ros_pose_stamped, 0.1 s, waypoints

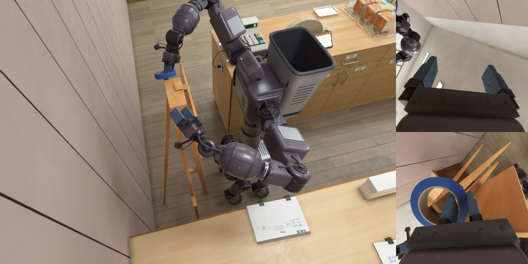R 507 -148 1472, 36 30 -88, -51 -73 -46, 23. L 507 289 1638, 41 -82 41, 39 56 73, 94. Camera 528 901 2378, -8 -56 -82, -97 23 -6
right_pose: {position: {x: 0.5065, y: -0.1484, z: 1.4721}, orientation: {x: -0.921, y: 0.305, z: -0.126, w: 0.207}}
right_gripper: {position: 0.0231}
left_pose: {position: {x: 0.5065, y: 0.2892, z: 1.6381}, orientation: {x: 0.463, y: 0.288, z: -0.076, w: 0.835}}
left_gripper: {position: 0.0939}

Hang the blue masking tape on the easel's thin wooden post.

right_pose: {position: {x: 0.5065, y: -0.1482, z: 1.4720}, orientation: {x: -0.919, y: 0.307, z: -0.123, w: 0.214}}
right_gripper: {position: 0.0000}
left_pose: {position: {x: 0.5065, y: 0.2896, z: 1.6377}, orientation: {x: 0.468, y: 0.288, z: -0.076, w: 0.832}}
